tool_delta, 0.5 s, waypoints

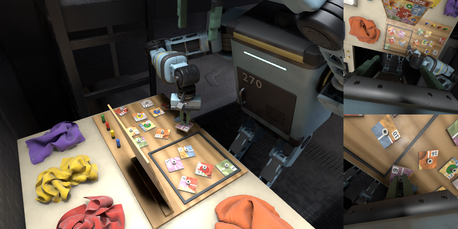R 56 565 691, 0 100 0, -100 0 7, 12. L 62 159 557, 0 100 0, -54 0 84, 110. Base. Camera 637, 0 61 79, 100 -1 0

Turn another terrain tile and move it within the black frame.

R532459503500501403494 L500500499500500500500 B499500500
